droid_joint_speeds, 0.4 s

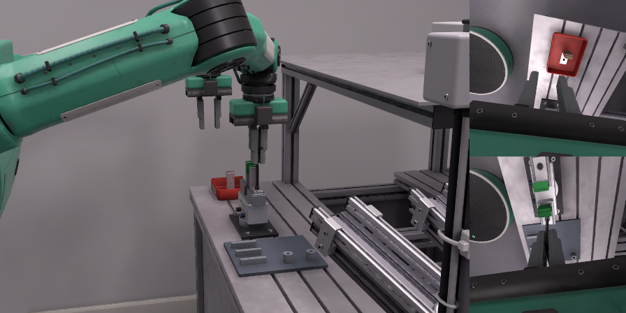R joints 109 4 -108 76 -67 79 156, 615 70 171, -1 1 -100, 100 1 -1, 5. L joints 95 61 -85 101 94 -98 128, 576 372 187, 0 -1 -100, 100 -4 0, 28. Torso joints 550. Base. Camera 288 -1053 473, 23 94 -25, 97 -24 -1

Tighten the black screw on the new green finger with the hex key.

[-0.07, -0.01, 0.12, -0.06, -0.09, 0.13, -1.07, 1.00, 0.00, 0.00, 0.00, 0.00, 0.00, 0.00, 0.00, 0.74, 0.000, 0.000, 0.000, 0.000]
